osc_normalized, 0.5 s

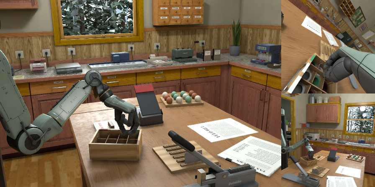R 324 433 98, 12 -9 -99, 94 32 9, 6, tips 19 44 149, 30 68 151, 8 69 150, -13 52 67. Base. Camera 865 -515 574, -43 86 -27, 90 44 -2

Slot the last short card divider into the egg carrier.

[0.002, 0.001, 0.013, 0.000, 0.000, 0.000, 0.84, -0.001, 0.025, 0.000, 0.006, -0.025, -0.002, 0.000, -0.013, 0.000, 0.000, -0.019, 0.070, 0.000, 0.000, 0.000]
